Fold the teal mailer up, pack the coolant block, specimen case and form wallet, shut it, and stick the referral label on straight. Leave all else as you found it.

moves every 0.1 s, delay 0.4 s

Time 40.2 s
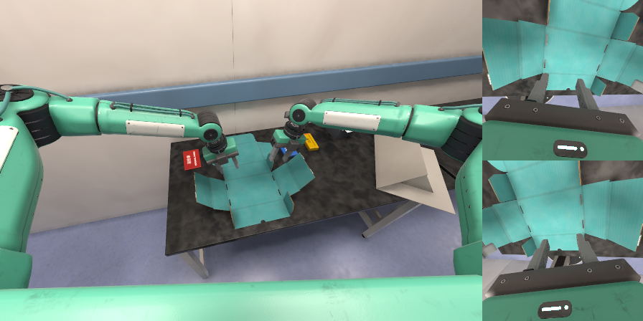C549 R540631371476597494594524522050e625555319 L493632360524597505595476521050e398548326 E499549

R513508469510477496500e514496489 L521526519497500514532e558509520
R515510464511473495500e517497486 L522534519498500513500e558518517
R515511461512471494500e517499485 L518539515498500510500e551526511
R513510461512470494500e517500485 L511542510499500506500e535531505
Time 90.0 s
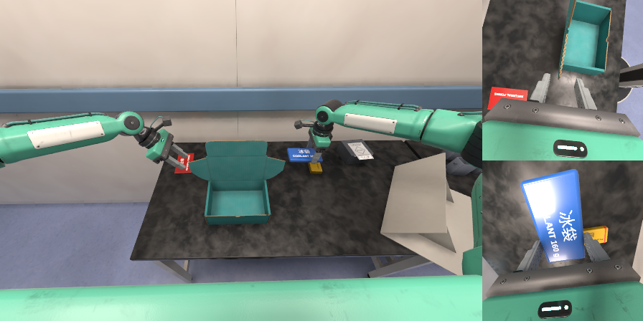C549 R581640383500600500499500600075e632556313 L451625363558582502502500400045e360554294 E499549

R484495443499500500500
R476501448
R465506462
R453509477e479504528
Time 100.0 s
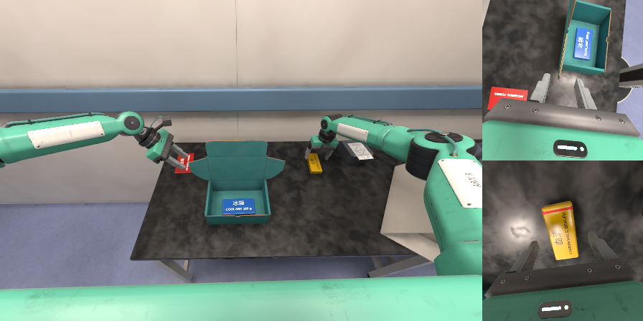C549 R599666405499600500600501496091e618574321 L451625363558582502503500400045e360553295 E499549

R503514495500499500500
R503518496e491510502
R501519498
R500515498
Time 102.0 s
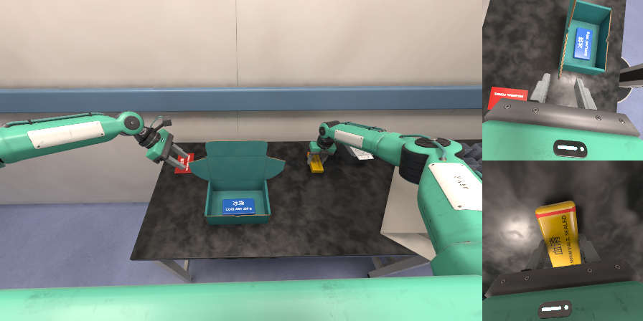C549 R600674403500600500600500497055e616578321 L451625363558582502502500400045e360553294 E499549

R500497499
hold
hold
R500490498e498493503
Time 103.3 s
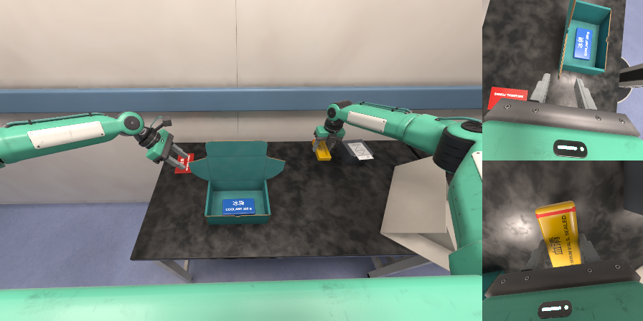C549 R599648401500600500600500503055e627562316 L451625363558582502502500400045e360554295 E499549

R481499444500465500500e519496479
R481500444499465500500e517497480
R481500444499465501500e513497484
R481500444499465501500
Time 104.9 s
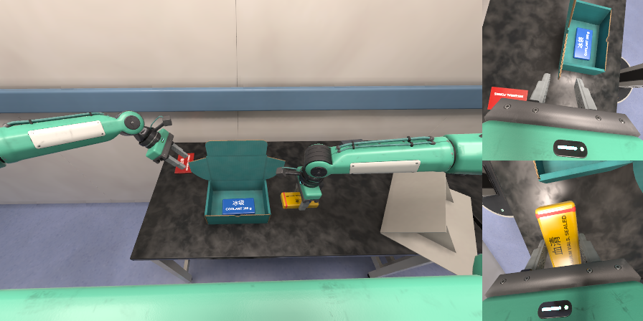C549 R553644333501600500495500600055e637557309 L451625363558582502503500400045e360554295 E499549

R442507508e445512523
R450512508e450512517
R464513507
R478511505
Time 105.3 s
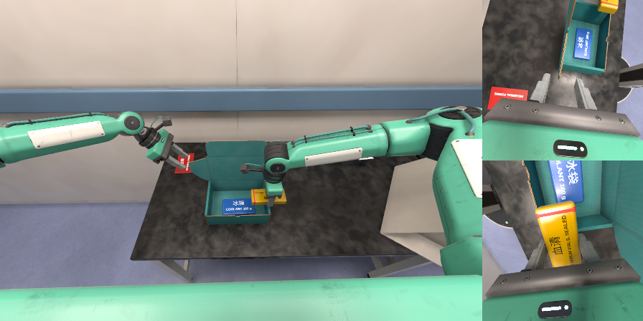C549 R526645337501600500496500600055e613560326 L451625363558582502502500400045e360554295 E499549

R491507502
R498502500
hold
hold
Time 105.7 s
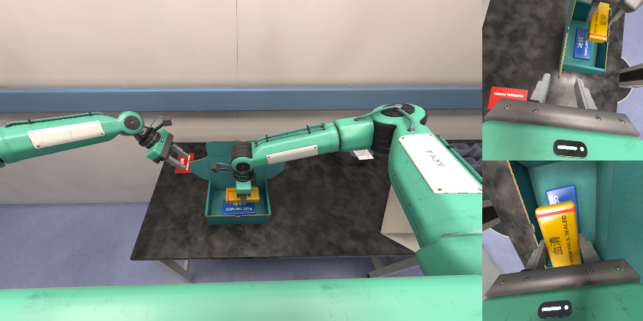C549 R505649341501600499496501600055e592564334 L452625363558582502503500400045e361553295 E499549

hold
hold
R502499500
R503499500
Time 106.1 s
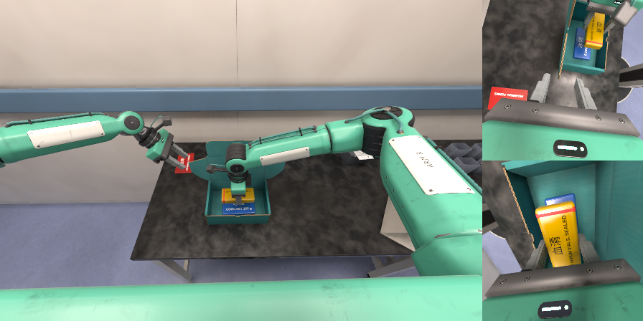C549 R501651341500600500496500600055e589566335 L452625363558582502502500400045e361553295 E499549

hold
hold
R501499499
hold
R501503499
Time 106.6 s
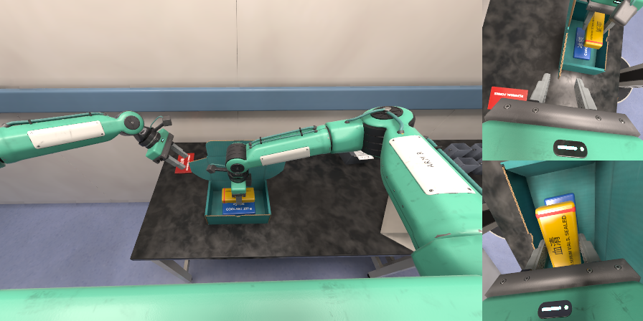C549 R502651342500600500496500600055e590566335 L452625363558582502503500400045e361553295 E499549

R501509499
R501519500
R501529500
R501533500
R501532500
R501526500e493515498
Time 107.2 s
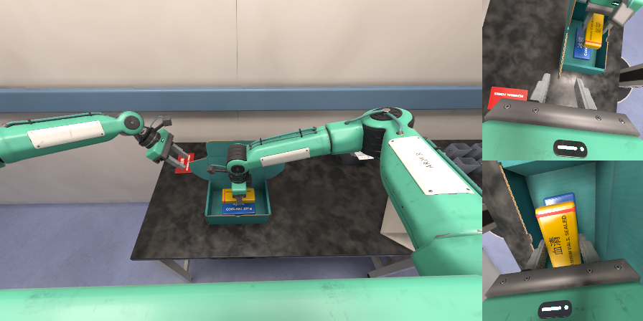C549 R502653342500600500496500600055e589567334 L452625363558582502502500400045e361553295 E499549

R501518499e494509499
R501510499
hold
R501501499
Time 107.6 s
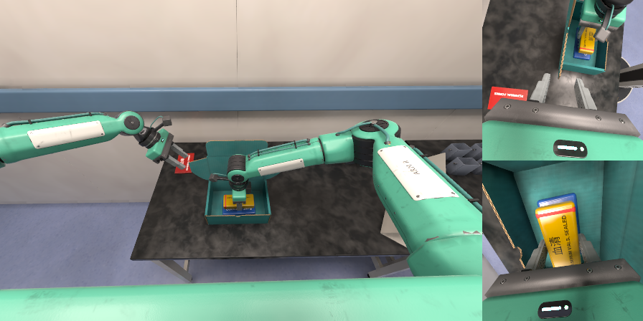C549 R502666342500600500496500600055e587576333 L451625363558582502503500400045e361553295 E499549

hold
hold
R501499499
hold
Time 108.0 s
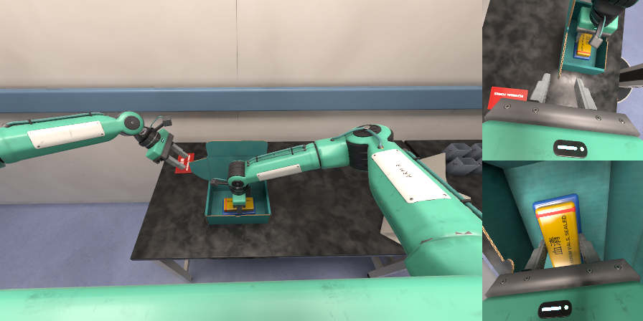C549 R502672343500600500495500600055e586578333 L452625363558582502502500400045e361554295 E499549

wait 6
R501500499500500500516 L497502500499497503540
L491506503497493506540
L482512506495486510540
R501495499 L474517509494480514540
R501477498 L468519511493477517500
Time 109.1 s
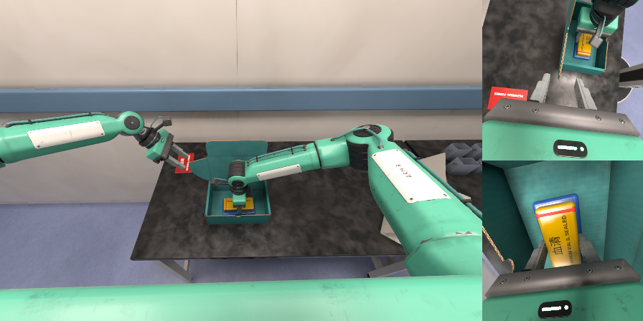C549 R502672342500600500496500600055e586578333 L451625363557582502503500400045e361553295 E499549

R501457498 L466521512492476519500e513485515
R502449497500500501500e511472503 L467521513491475519500
R505450497499501501500e513472501 L468520514492474519500
R517459499498506503500e525477496 L473518517493474516500
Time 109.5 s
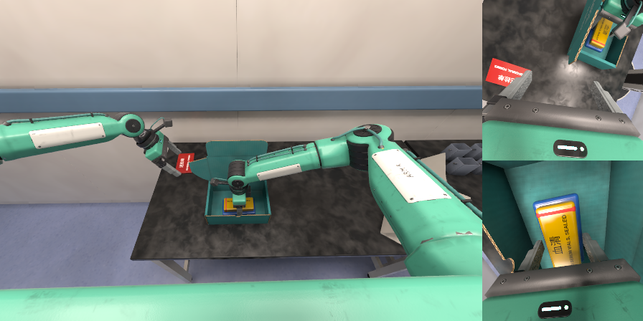C549 R502670342501600500496500600071e586578333 L442632367542590507526495404110e361551296 E499549

R530470499497511505500 L480518520493473513500
R544479501497515507500 L490515525494471510500
R552484502497518508500 L498511530496470507500
R555487502496519509500 L506508535498469504500
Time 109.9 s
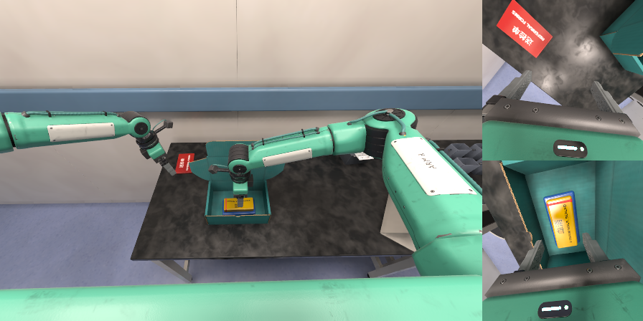C549 R504650342499600500497500600071e591567334 L428641373514599505561495421110e368545303 E499549

R554487501496519509500e561496461 L511507537499469502500
R553487501496519509500e555495458 L513507538500469501500
R552486502496518509500e550497455 L512509536501471500500
R550486503496517509500e545496454 L510517528501477500500
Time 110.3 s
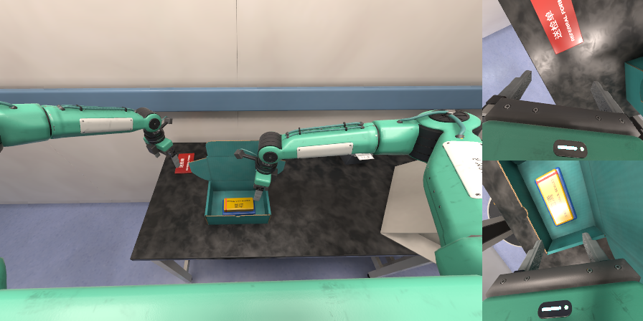C549 R522641342488599497520506598071e613562326 L423647385501600500589499455110e378547313 E499549

R545487505498513509500 L507525518501485500500
R528486513502502510500 L503532509501493500500
R510486521507490511500 L500534502501498500500
R495486528510480511500 L499528499e513520504
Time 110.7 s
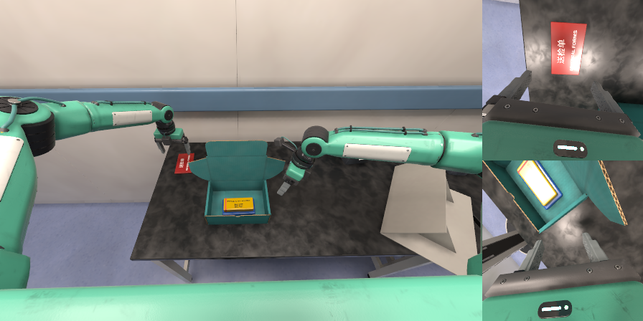C549 R545635343473596496545516588071e638561307 L428651401500600500600500498110e393553323 E499549

R489486532513475511500 L499518499
R487486531513474511500 L499507499
R488488527512476511500
R491490520510482508500
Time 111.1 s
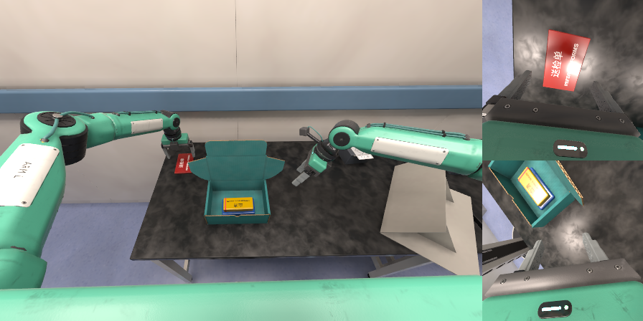C549 R554630350458591500539518590071e649560293 L429665405500600500600500508110e401564327 E499549

R494494512507489505500
R497496505
hold
R500499499500500500500
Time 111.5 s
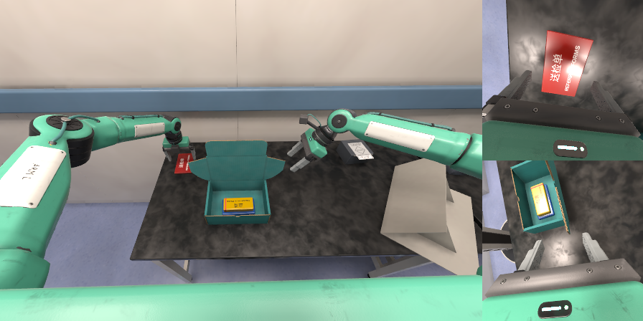C549 R550625363445583497502505600071e645563298 L430668404500600500600500507110e403566327 E499549

hold
hold
hold
hold
R498499498 L499499499
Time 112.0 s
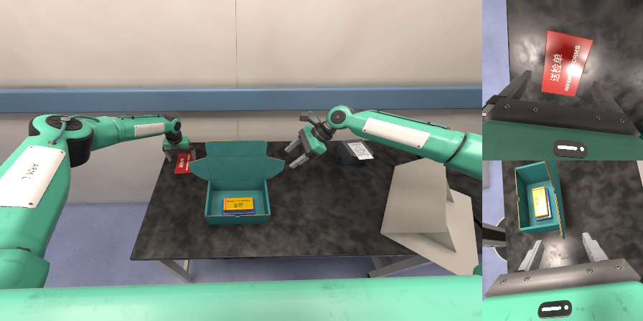C549 R549623366443582497495500600071e644565299 L430668404500600500600500507110e403566327 E499549

hold
R498499498
L499499498
hold
hold
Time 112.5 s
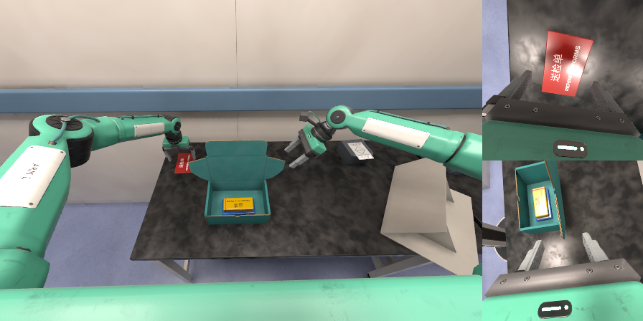C549 R548623365443582497495500600071e644565299 L429668405500600500600500507110e403566327 E499549

L500506503500501500500
L500515506500502500500
L501521504
L500520501
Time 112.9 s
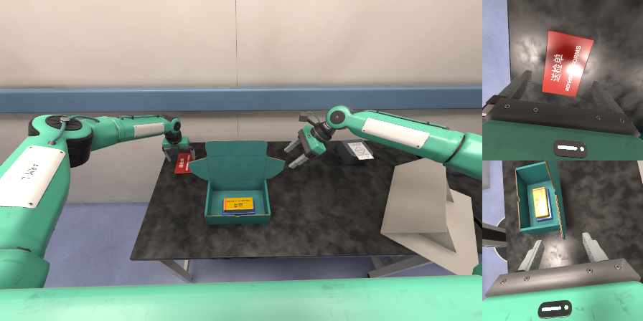C549 R548623365443582497495500600071e644565300 L429668404500600500600500507110e402566327 E499549

L500515498
L499509498
L499503499
hold
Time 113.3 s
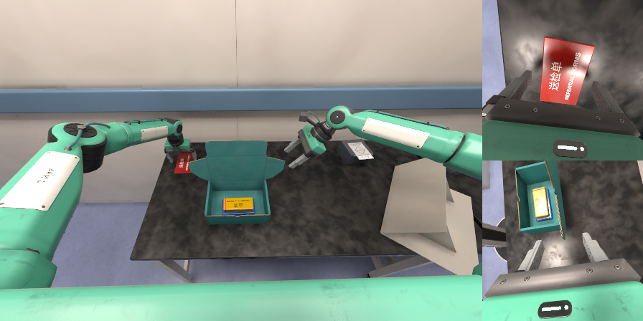C549 R548624365443582497495500600071e644565299 L429675406500600500600500505110e407572328 E499549

hold
L500499498500500500460
L500499498500500500460
L500499498500500500460
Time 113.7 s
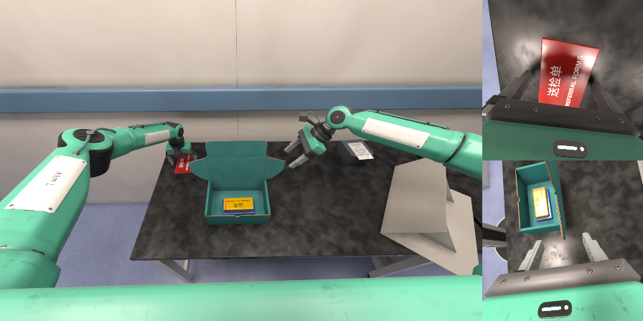C549 R548623365443582497495500600071e644565300 L429678407500600500600500505110e409576328 E499549

L500499499500500500460
L500498499500500500490
L500494498500500500490
L499488498500500500490
L499479499e497485501
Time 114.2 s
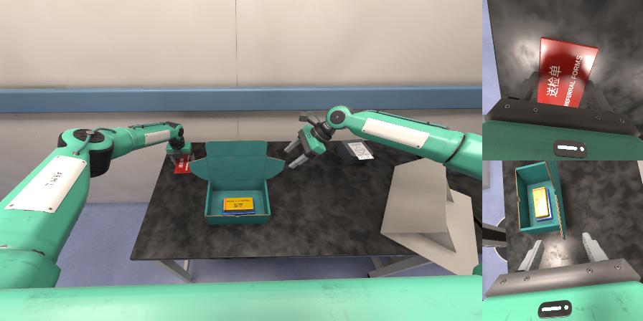C549 R548623365443582497495500600071e644565300 L429678406500600500600500505084e409576328 E499549

L499472499
L499475498
R500499499 L500484498
L500492499
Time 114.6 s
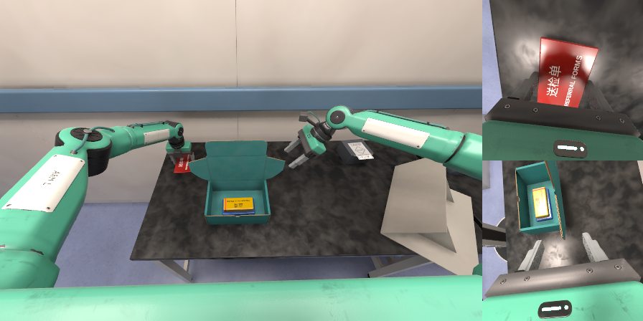C549 R548624365443582497495500600071e644565299 L429676406500600500600500505084e408575327 E499549

hold
hold
hold
L500490498
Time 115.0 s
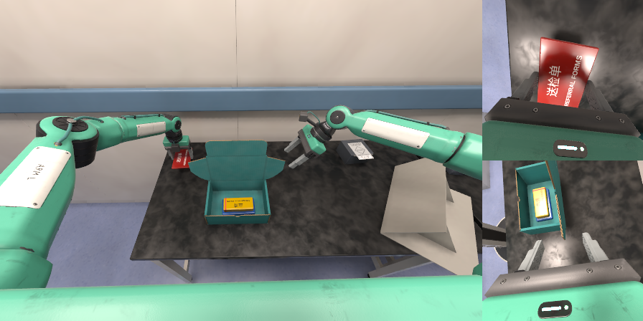C549 R548623365443582497495500600071e644565300 L429667407500600500600500505084e404567328 E499549

L499480498
L499466498
L499457495500502500500e489473497
L497458485500508500500e481468493
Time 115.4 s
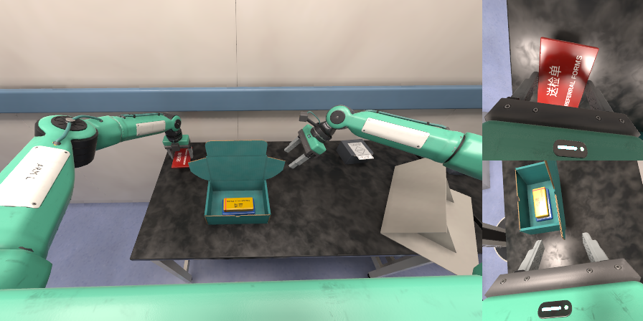C549 R548624365443582497495500600071e644565299 L429667406500600500600500505084e404567328 E499549

Re498497503 L496467472500515500500
L492481457500523500500
L490491446499530499500
L489498439499533499500e457496469
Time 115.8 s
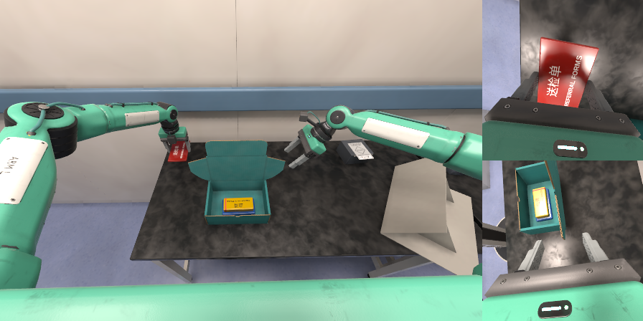C549 R548624365443582497495500600071e644565299 L429652405500600500600500503084e399558326 E499549

L490499437499534500500e458501466
L490499437500534500500e463499466
L490500437499535500500
L490500437499535500500e467507463
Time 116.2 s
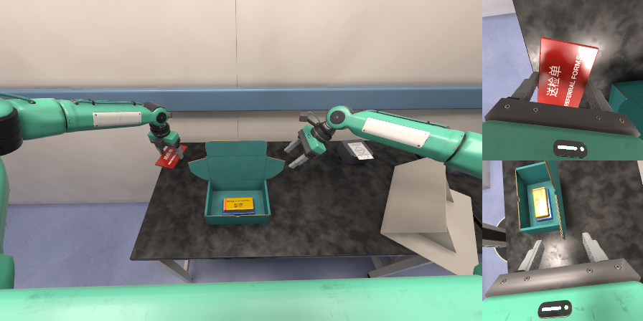C549 R548624365443582497495500600071e644564300 L426645387500600500594500467084e384547318 E499549

L490500437499535500500e468512460
L489501438500534500500e472508460
L492500441500533500500e475509460
L501499448499530500500e483509471
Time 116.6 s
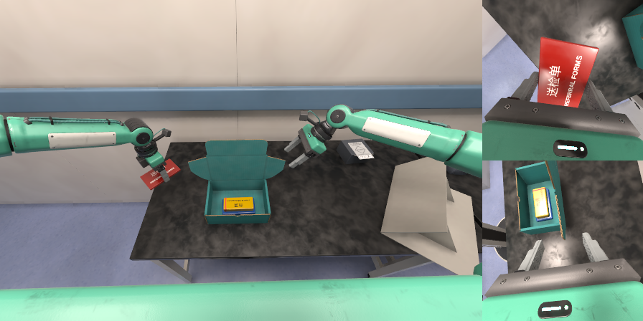C549 R548623365443582497495500600071e644564300 L422644361500600501566500425084e367545302 E499549

L513500460499524500500e494509488
L531500480499515500500e509503517
L547501495499508500500e521501539
L557500506500503500500e534502553
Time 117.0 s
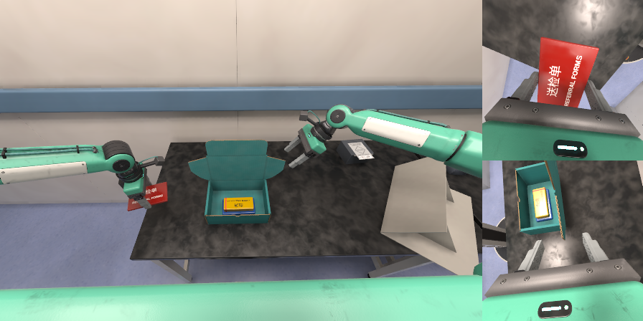C549 R548623366443582497495500600071e644564300 L418645335500600501522501403084e353549284 E499549

L561501510e540504555
L562500510e546503554
L563499511
L562500511
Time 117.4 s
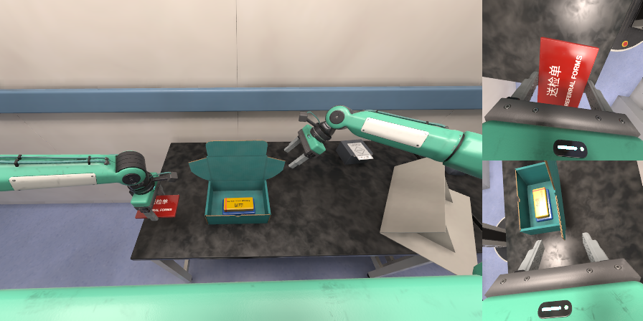C549 R548624366443582497495500600071e644564300 L433646329500600500502500400084e356552288 E499549

L562500511
L561500511e557507536
L561502511
L557507512
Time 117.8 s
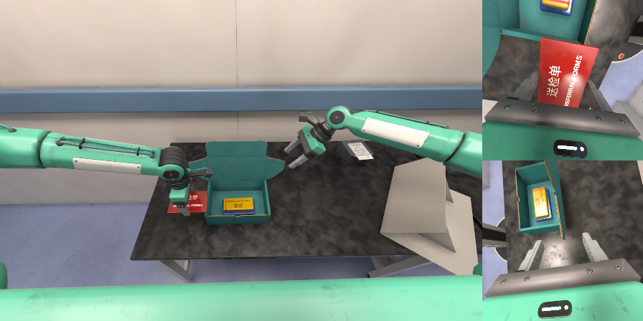C549 R548624366443582497495500600071e644564300 L460646333500600500502500400084e374553311 E499549

L548512511
L534513509
L520511506
L508506503
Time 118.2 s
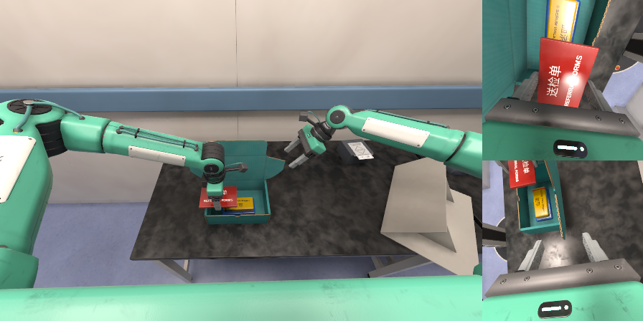C549 R548623365443582497495500600071e643564300 L486647338500600500502500400084e398556326 E499549

hold
hold
L499499499
L499501499
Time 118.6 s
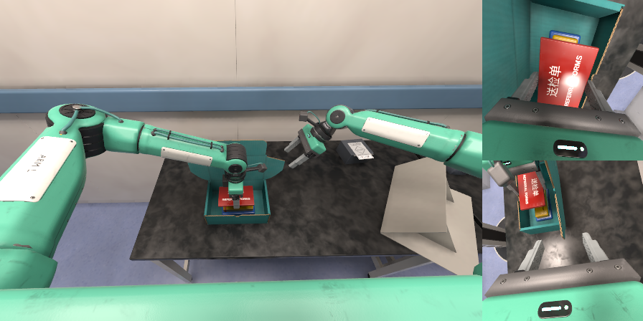C549 R548623365443582497495500600071e643564300 L500652342500600500502500400084e413562331 E499549

L499508500e505502501
L499516500
L499525501
L499531501
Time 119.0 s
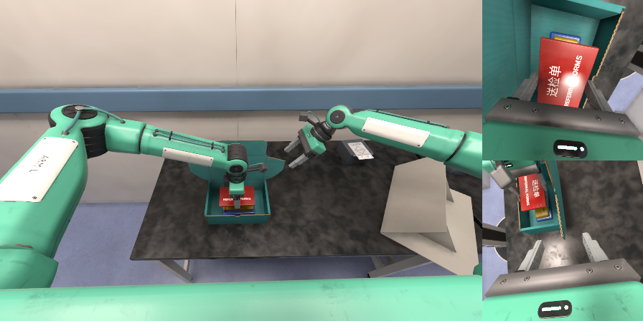C549 R548623365443582497495500600071e643564300 L500652342500600500502500400084e414563332 E499549

L499527500
L499518499
L499507499
hold
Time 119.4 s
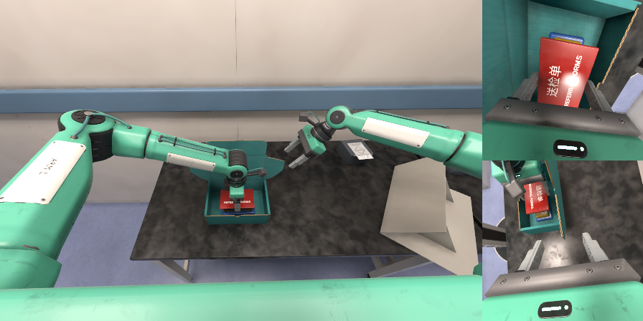C549 R548624366443582497495500600071e643564300 L500661343500600500502500400084e416566332 E499549

hold
hold
R494506499500500500474 L499500499500500500516
R489512498
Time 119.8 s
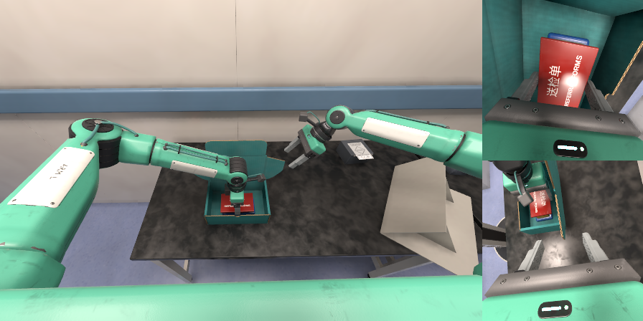C549 R548624365443582497495500600071e643564300 L500668343500600500502500400084e417571331 E499549

R488515498 L500499499
R488515499 L500494499
R488515498 L499475498
R489513498 L499455496e493473502
R492508498 L500445496e493467502
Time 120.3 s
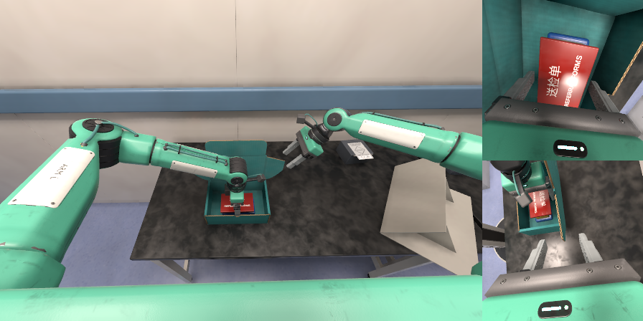C549 R546626365443582497495501600049e642565301 L500668343500600500502500400100e417572331 E499549

L502443497e494468501
L505442498e498468501
L508439499e500465500
Re498500502 L509438499e502466499
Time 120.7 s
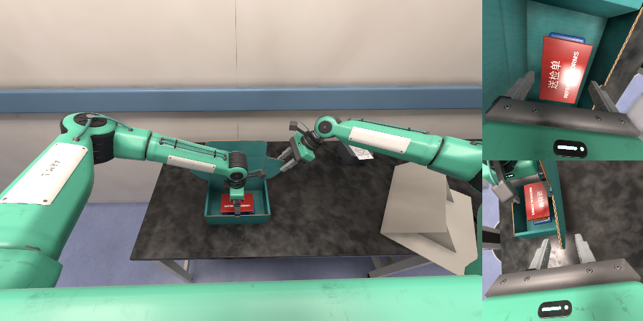C549 R542633365442582497495501600045e639569303 L500658342500600500502500400100e415566331 E499549

L509437499e505469499
L509436499e505467498
L508441501e506470497
L509449511
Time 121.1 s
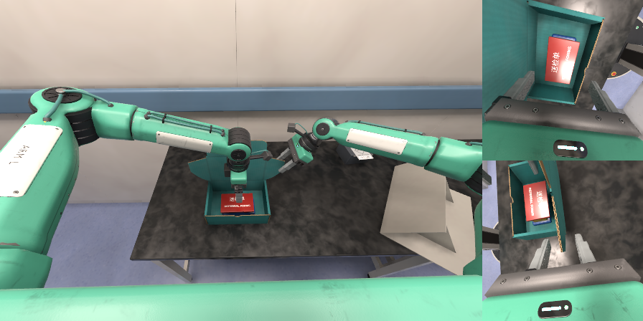C549 R541633365442582497495500600045e639569304 L503633342501600500502500400100e414550332 E499549

L510460522
L510478532
L509495536
L505514526
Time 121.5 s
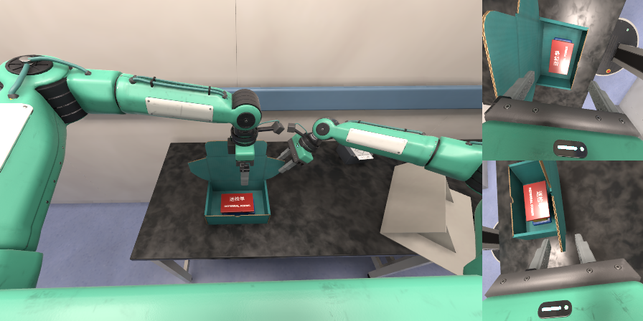C549 R541634365442582497495500600045e639569304 L507607342501600500502500400100e415536331 E499549

L502525511e507513504
L500526502
L499518498
L499509498
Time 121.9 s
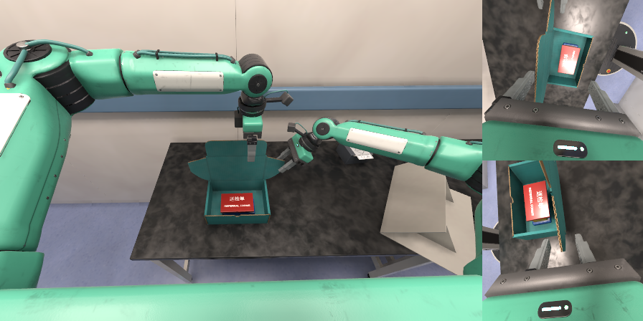C549 R541634365442582497495500600045e639569304 L512596355500600499502499400100e421533332 E499549

hold
L499500499
hold
hold
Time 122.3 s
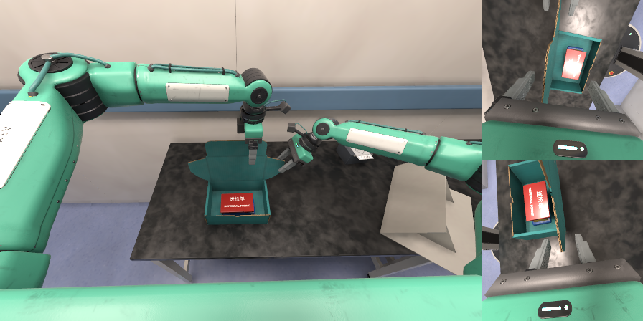C549 R541634365443582497495500600045e639569304 L512606358500600500502500400100e423538333 E499549

hold
L498499499
hold
hold
L498499498
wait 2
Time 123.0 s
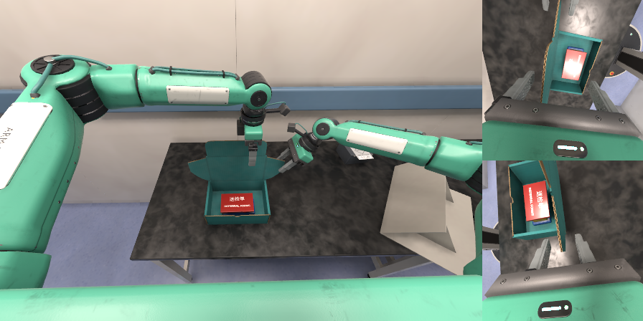C549 R541634365442582497495500600045e639569304 L512607358500600500502500400100e423539333 E499549

R498498499500500500460
R498499499500500500460
R499499499500500500460
R499499499500500499480
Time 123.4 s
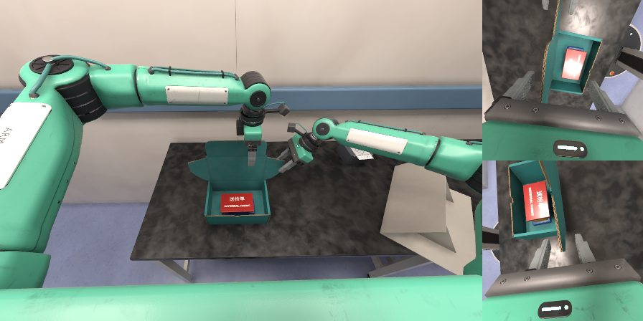C549 R541634365442582497495500600045e639569304 L512607358500600500502500400100e423539333 E499549

hold
hold
L499498491
L500495477
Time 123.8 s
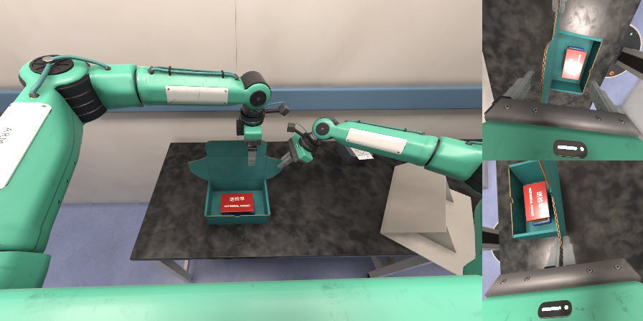C549 R541634365442582497495501600003e639569304 L512607358500600500502500400100e423539333 E499549

L502496467
L505502465501500500500e503497500
R500499499 L508511467502501500500e507498501
R500498500499501500500 L510520472504501500500e512505503
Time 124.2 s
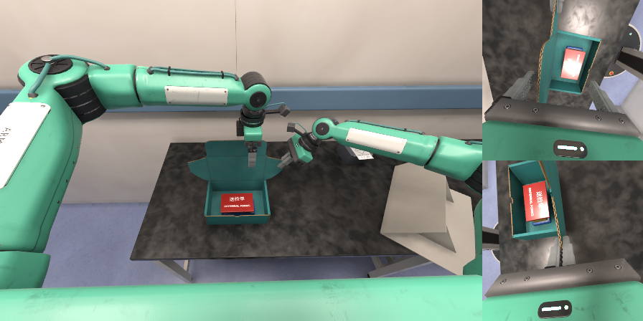C549 R541634365443582497495501600002e639569304 L512606355500600500502500400100e422539332 E499549

L509527477506500500500e513511504
R499498501 L507533483507500500500e514512504
L505536490508501500500
L504538498509501500500
